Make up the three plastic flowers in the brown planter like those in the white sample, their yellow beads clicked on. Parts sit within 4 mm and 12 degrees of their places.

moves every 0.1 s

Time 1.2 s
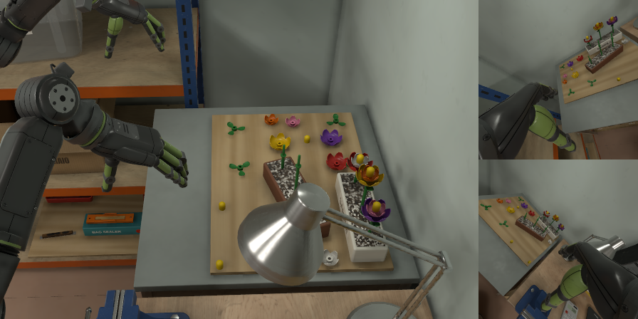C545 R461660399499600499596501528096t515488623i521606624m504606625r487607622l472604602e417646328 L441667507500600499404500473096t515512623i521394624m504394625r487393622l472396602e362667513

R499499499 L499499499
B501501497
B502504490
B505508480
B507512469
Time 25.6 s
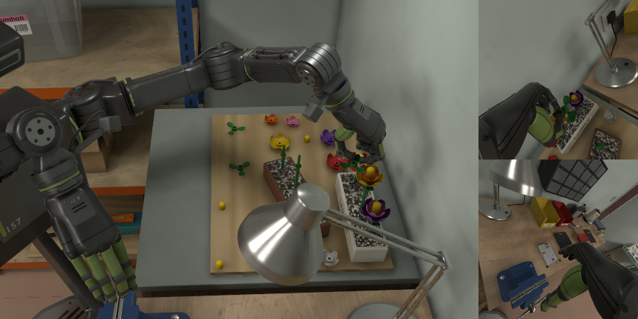C545 R452671367500600500564500423096t515488623i521606624m504606625r487607622l472604602e375626337 L559688442500600500406500534002t518466606i519443608m506456565r490458558l478459553e493674499

B506489549
B507487559
B509485567
B509485573
B509485573
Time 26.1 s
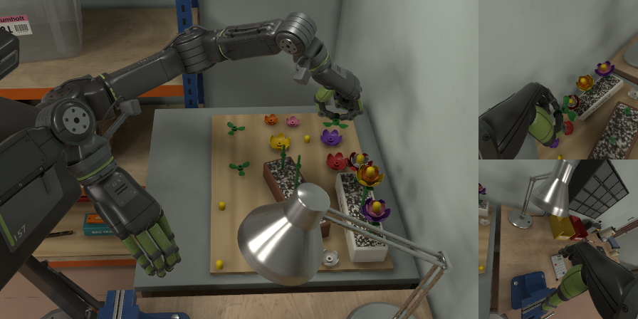C545 R465671378500600500580500440096t515488623i521606624m504606625r487607622l472604602e397626330 L552688476500600500401500511002t518466606i519443608m506456565r490458558l478459553e475674515

B509485572
B509485567
B508487560
B506489549
B504492536
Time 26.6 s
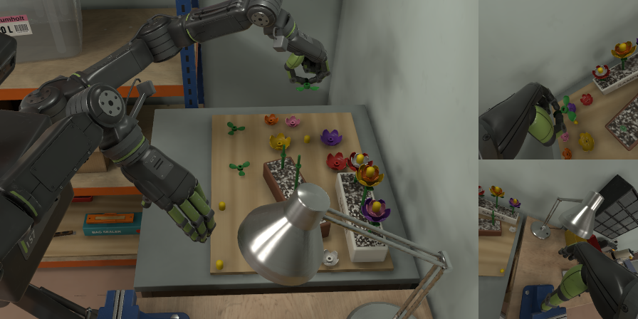C545 R476671391500600500592500460096t515488623i521606624m504606625r487607622l472604602e421626330 L539688505500600500401500488002t518466606i519443608m506456565r490458558l478459553e453674527

B503495522
B501498509
hold
hold
hold
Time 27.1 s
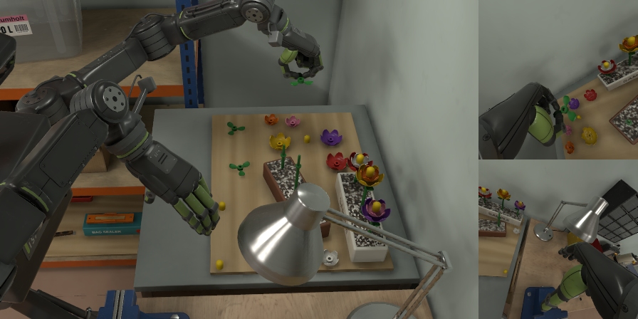C545 R476671393500600500593500462096t515488623i521606624m504606625r487607622l472604602e425626330 L536688509500600500401500486002t518466606i519443608m506456565r490458558l478459553e449674529

hold
hold
hold
hold
R498493499 L497500494501502500500
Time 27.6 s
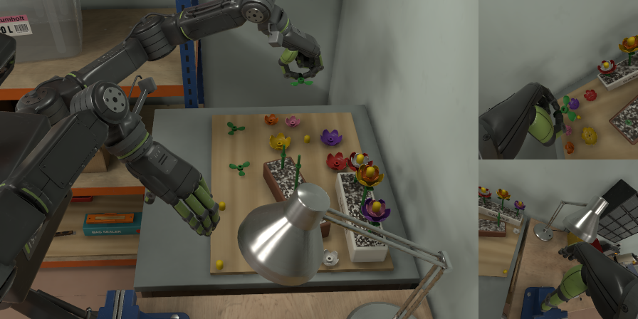C545 R476671393500600500593500462096t515488623i521606624m504606625r487607622l472604602e424626330 L536688509500600500401500486002t518466606i519443608m506456565r490458558l478459553e449674529

R498486499 L495502488501505500500
R499476499 L494504481502510499500
R500468498 L493506477503514499500
R500465498 L492507475504516500500
R499469499 L493507476504517499500
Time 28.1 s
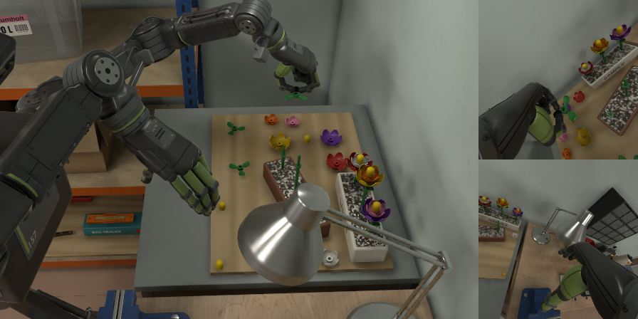C545 R477656392500600500593500462096t515488623i521606624m504606625r487607622l472604602e422624332 L534691498501600506400501509002t518466606i519443608m506456565r490458558l478459553e449676529

R499477499 L493507476503518499500t499497498
R500485499 L493508477504519499500
L493508477504518499500
R499498499 L493510476504517500500
L493513478503515500500
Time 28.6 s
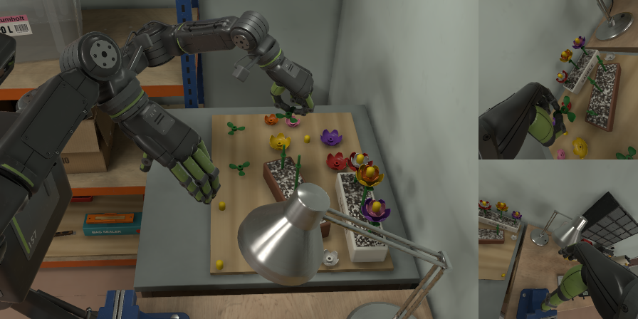C545 R477651392500600500593500462096t515488623i521606624m504606625r487607622l472604602e422622334 L531697486506599512409500541001t517466606i519443608m506456565r490458558l478459553e449679529

L493516482502512499500
R498499499 L495516489501507499500
L497513496e498501502
L499507500e499498501
L499500499500500500500
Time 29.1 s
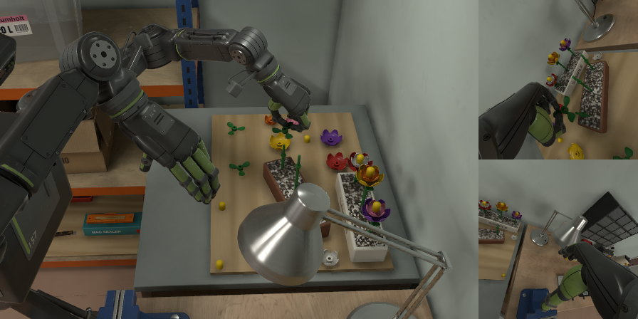C545 R477651393500600500593500462096t515488623i521606624m504606625r487607622l472604602e422622334 L530704483508599513413500549001t517466606i519443608m506456565r490458558l478459553e448681530

hold
hold
hold
hold
L499501500499501501500
L500504500498502502500
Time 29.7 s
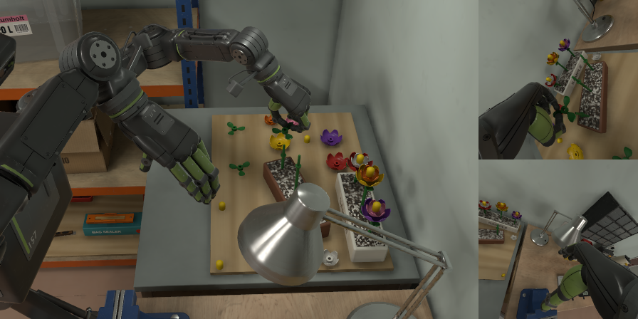C545 R477651392500600500593500462096t515488623i521606624m504606625r487607622l472604602e422622334 L530704483507599513413500549001t517466606i519443608m506456565r490458558l478459553e449681530

L500507500496503503500
L500508499495505504500
L500511500495505503500
L500515499497503502500
L499514499
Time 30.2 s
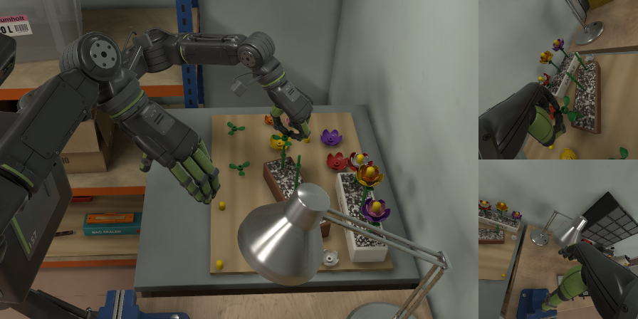C545 R477651393500600500593500462096t515488623i521606624m504606625r487607622l472604602e422622334 L530711483502600505417499555001t517466606i519443608m506456565r490458558l478459553e448684530

L499509499
L498504499500500500500
hold
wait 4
L499500499
L500502499
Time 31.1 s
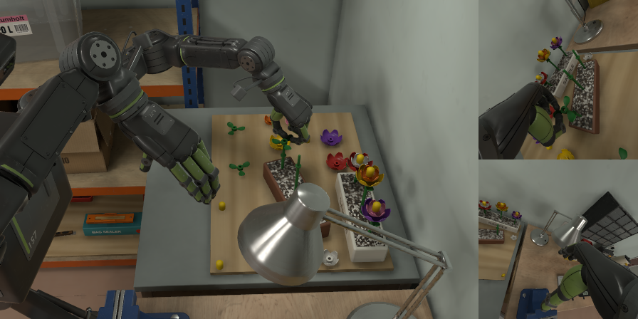C545 R477651392500600500593500462096t515488623i521606624m504606625r487607622l472604602e422622334 L530713482502600505417499555001t517466606i519443608m506456565r490458558l478459553e448685531

L499503500
L499504499
L499504499
L499504499
L499504499
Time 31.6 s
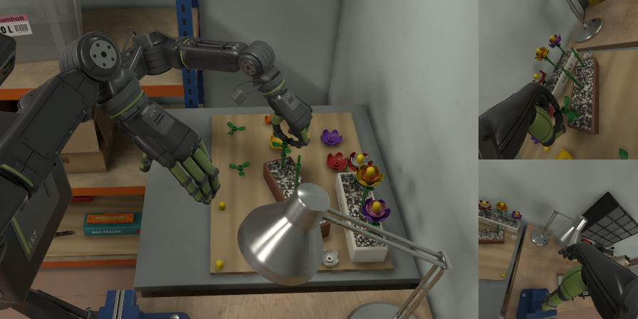C545 R477651392500600500593500462096t515488623i521606624m504606625r487607622l472604602e422622334 L530716482502600505417499555001t517466606i519443608m506456565r490458558l478459553e448686531

L498504499
L498504499
L499504499
L499504499i501504498
L499504499
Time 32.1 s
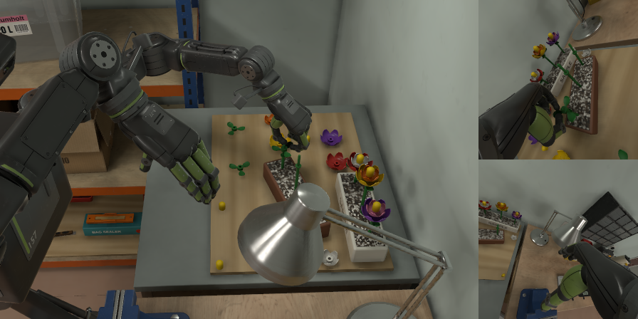C545 R477651392500600500593500462096t515488623i521606624m504606625r487607622l472604602e422622334 L530719482502600505417499555001t517466606i519443608m506456565r490458558l478459553e447687531

L499504500
L499504500
L499504499
L499504499
L499504499
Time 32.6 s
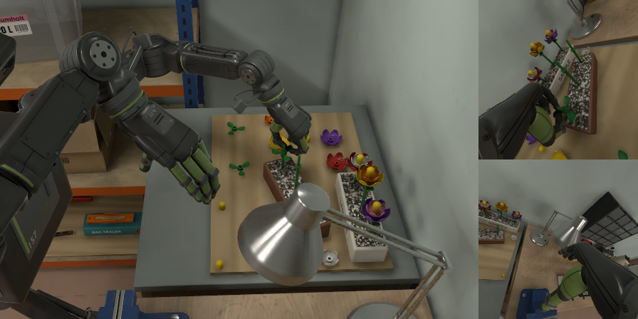C545 R477651392500600500593500462096t515488623i521606624m504606625r487607622l472604602e422622334 L530722482502600505417499555001t517466606i519443608m506456565r490458558l478459553e447688531

L498503499
hold
hold
hold
Lt500499499i500502499
